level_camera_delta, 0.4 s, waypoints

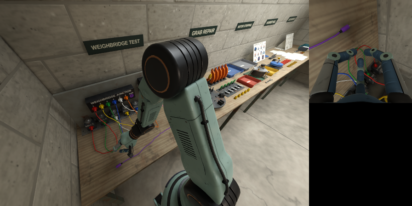R -208 605 251, -65 74 -17, -74 -56 37, 21, tips 0 -18 147, 15 9 146, -16 9 146. Base. Camera 1567, 0 69 72, 100 0 0

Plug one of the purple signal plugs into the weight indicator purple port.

R529495471470496505499t500500499i500500500m500500500 B500500500
